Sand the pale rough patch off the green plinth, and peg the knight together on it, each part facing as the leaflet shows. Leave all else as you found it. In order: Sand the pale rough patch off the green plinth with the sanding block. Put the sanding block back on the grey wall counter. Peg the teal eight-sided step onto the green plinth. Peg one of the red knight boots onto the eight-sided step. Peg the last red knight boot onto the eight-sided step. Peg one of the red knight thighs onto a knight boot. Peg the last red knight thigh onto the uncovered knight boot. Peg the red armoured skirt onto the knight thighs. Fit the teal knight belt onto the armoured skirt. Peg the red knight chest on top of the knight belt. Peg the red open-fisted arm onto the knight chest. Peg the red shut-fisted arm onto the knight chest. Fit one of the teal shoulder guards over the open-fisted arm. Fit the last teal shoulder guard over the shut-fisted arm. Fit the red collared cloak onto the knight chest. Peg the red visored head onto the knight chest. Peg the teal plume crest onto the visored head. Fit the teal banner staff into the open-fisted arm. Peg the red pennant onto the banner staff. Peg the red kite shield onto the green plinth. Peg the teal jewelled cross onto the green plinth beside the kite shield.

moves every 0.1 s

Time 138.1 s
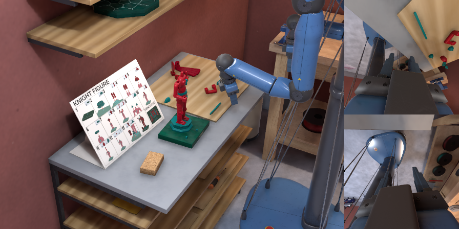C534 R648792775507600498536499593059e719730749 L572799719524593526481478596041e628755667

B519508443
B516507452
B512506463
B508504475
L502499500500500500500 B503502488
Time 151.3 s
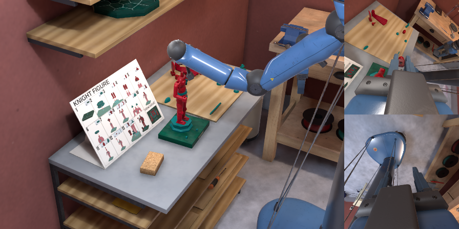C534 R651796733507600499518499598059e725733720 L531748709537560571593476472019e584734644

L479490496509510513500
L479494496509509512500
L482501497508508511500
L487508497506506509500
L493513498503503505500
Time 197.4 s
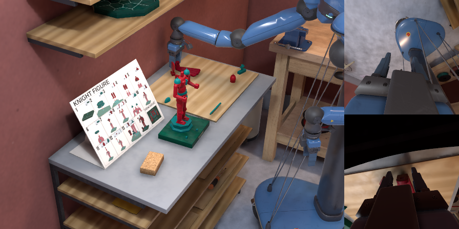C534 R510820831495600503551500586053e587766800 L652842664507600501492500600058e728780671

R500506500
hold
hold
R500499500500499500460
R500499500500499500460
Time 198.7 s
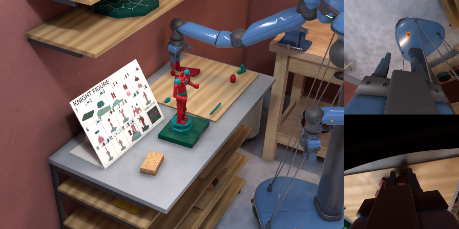C534 R510821831495600503550500586033e587766800 L652842664507600501492500600058e728780671

R500489500
R501478499501500501500
R505472497503500505500
R510471493505500509500
R514468491506500511500
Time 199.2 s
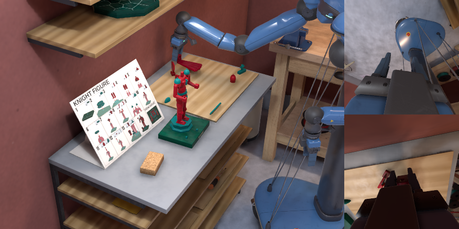C534 R513808829484598509550500586033e592772797 L652842664507600501492500600058e728780671

R517465489508500514500
R518463488509500516500
R519463488509500516500
R519462488509499516500
R519462488509499516500
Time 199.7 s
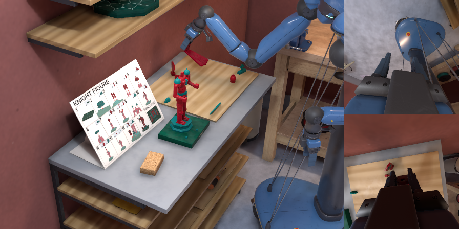C534 R524785822453584526549501587033e608789788 L652842664507600501492500600058e728780671

R518461488509500516500
R518460488509500516500
R519460487509499516500
R519461488509500516500
R518461486509500516500
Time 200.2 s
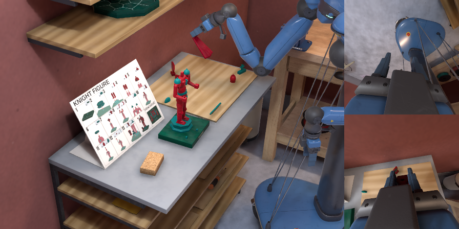C534 R534765815432563538549501587033e615794783 L652842664507600501492500600058e728780671

R517462482509499516500
R514464476509499517500
R510466467509500517500
R504471459508500515500
R497480452507500512500
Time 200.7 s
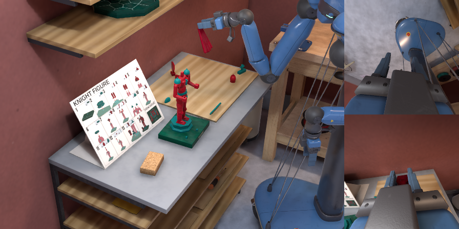C534 R539746797417533545548501588033e623798773 L652842664507600501492500600058e728780671

R492488449506500510500
R488494448505499509500
R486497447504499507500
R486498448503500506500
R485498448503500506500
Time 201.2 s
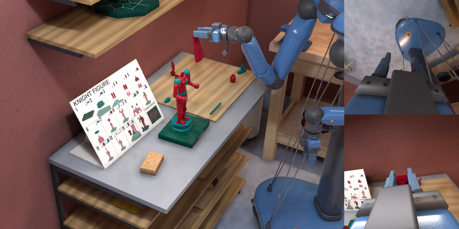C534 R532744768413516547548501588033e626799760 L652842664507600501492500600058e728780671

R485498447503499507500
R486498447504499507500
R486498448504499506500
R486498448503499506500
R486498447503500506500
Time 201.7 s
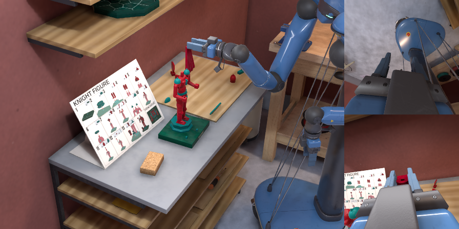C534 R524742738412502547547501588033e624795748 L652842664507600501492500600058e728780671

R487498447504500506500
R487498448504499506500
R486498448503499507500
R486498448503499507500
R487498450504499506500
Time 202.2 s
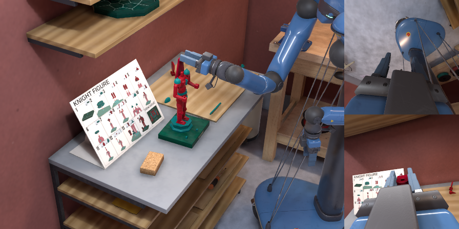C534 R516742709413487547547501588033e618787734 L652842664507600501492500600058e728780671

R489501456503499505500
R492504467502499503500
R495508482501500502500
R498509493
R499506498
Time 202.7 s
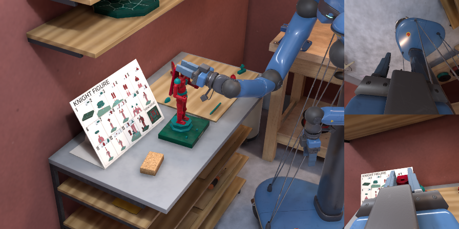C534 R513745696413481546547501588033e615780726 L652842664507600501492500600058e728780671

hold
hold
R501501501501500500500
R501503501502500500500
R501503501
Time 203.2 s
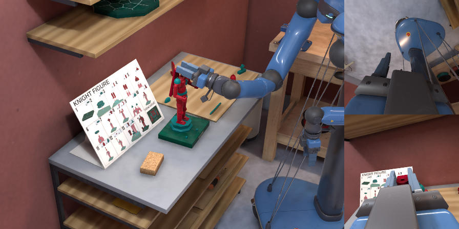C534 R513746696413481546547499588033e615780726 L652842664507600501492500600058e728780671

R500504501
R500504501
R500504500
hold
hold
hold
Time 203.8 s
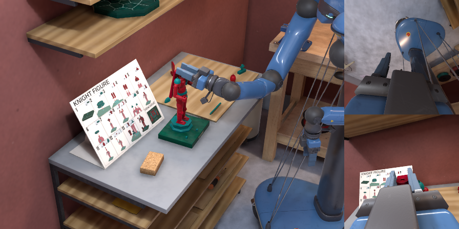C534 R513748696413481546547499588033e616781726 L652842664507600501492500600058e728780671

R500504500
R500508500
R500510500
R500509501500500500510
R501505501500500500504
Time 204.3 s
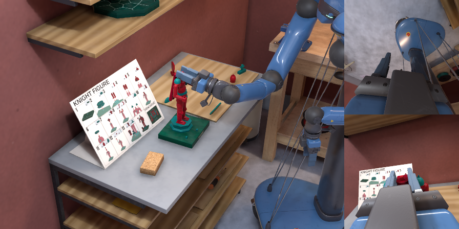C534 R513752696413481546547499588033e616782727 L652842664507600501492500600058e728780671

hold
hold
R500499500
R501490500
R503481502499501499503
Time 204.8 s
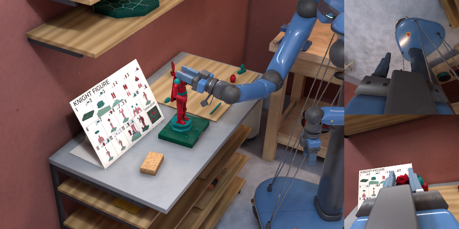C534 R513750696413481546547499588037e616782727 L652842664507600501492500600058e728780671

R509476513496503496500
R516476526494505494506
R522485537493506493500
R525496544492506493500
R526504545491506493500
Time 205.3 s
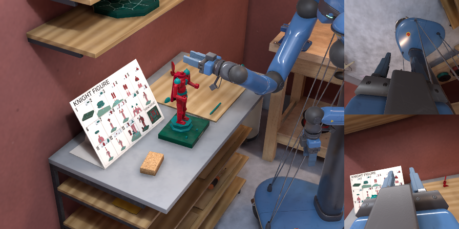C534 R523741712416496554554503584043e618785730 L652842664507600501492500600058e728780671

R526511544491507492504
R524523540491508492500
R521535534491509491500
R515544524491508491500
R510550515491507492500
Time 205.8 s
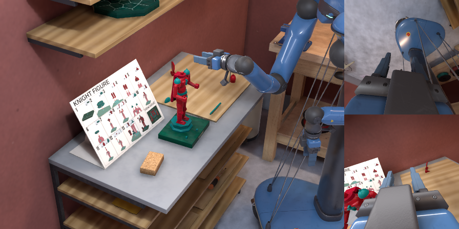C534 R535756731425519564566508575047e624792740 L652842664507600501492500600058e728780671

R506553508491507492500
R503552504492507493503
R502546502493506494500
R502539501494504495500
R502528501496503496500
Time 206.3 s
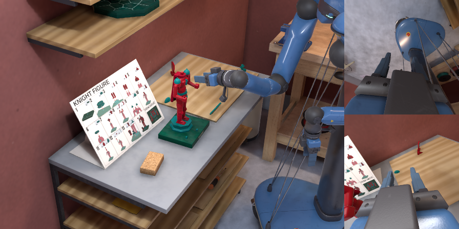C534 R537783734436537567575509566049e627795744 L652842664507600501492500600058e728780671

R502518501498502497500
R501509501
R500502500499500500500
hold
R500499500
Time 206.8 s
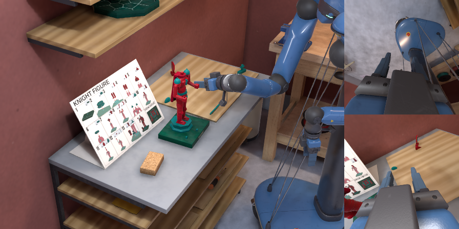C534 R537788734438540568576509564050e627796745 L652842664507600501492500600058e728780671

hold
hold
R500498500 L500498500
R500494500e500494500 L500495500e500494500
R500489500e500488500 L500489500e500488500
R500484500e500483500 L501484500e500483500
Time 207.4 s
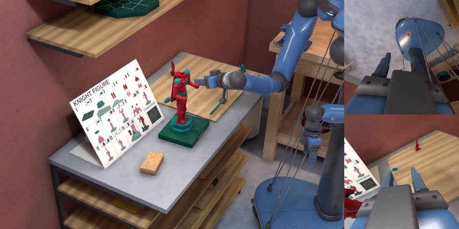C534 R537784734438540568576509564050e627793745 L652838664507600501492500600058e728778671

R500480500e499481500 L501479500e500481500
R500474500e498479499 L500474500e500480500
R500475500e499479499 L500475500e500480500
R500479500e500480500 L500480500e500480500
R500481500e500480500 L500481500e500480500
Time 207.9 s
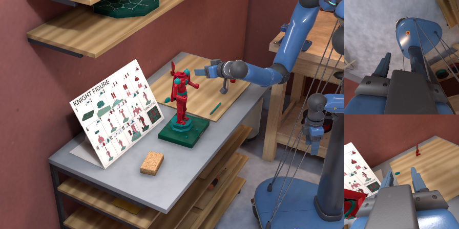C534 R537770734438540568576509564050e627779744 L652824664507600501492500600058e728764671

R500480500e500480500 L500480500e500480500
R501480500e500480500 L500479500e500480500
R501481500e500480500 L500481500e500480500
R500481501e500480500 L500481500e500480500
R500480500e500480500 L500480500e500480500
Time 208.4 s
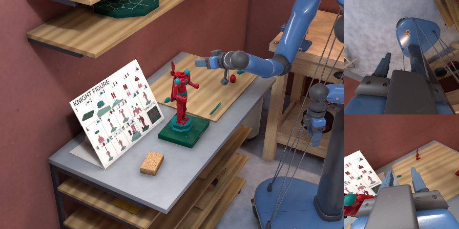C534 R537760734438540568576509564050e627771744 L652814664507600501492500600058e728755671

R500479500e500480500 L500480500e500480500
R500480500e500480500 L500480500e500480500
R500480500e500480500 L500480500e500480500
R500480500e500480500 L500480500e500480500
R500480500e500480500 L500480500e500480500
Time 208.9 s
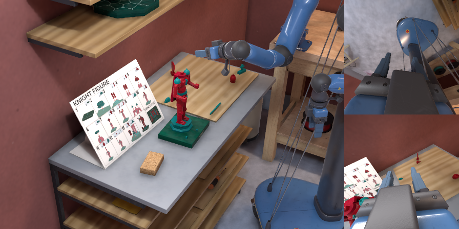C534 R537749734438540568576509564050e627759744 L652803664507600501492500600058e728744671

R500480500e500480500 L500480500e500480499
R500482500e500480500 L500482500e500480499
R500486500e501481501 L500486500e500480500
R500491501e501487501 L500491500e500486500
hold
